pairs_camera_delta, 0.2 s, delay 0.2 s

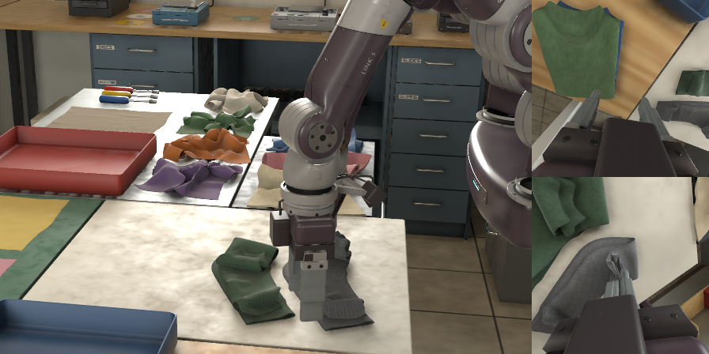R 103 105 1443, 5 77 63, 37 -60 71, 6. L 51 153 1077, -1 94 35, -15 -34 93, 70. Base. Camera 1456, 2 -94 -34

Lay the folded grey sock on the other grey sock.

R: position x=-6 y=+22 z=-6 rotation rx=+2.3 ry=-2.4 rz=-0.6 grip=-6 | L: position x=+0 y=+0 z=+0 | base forward=+0 left=+0 turn_left=+0.0
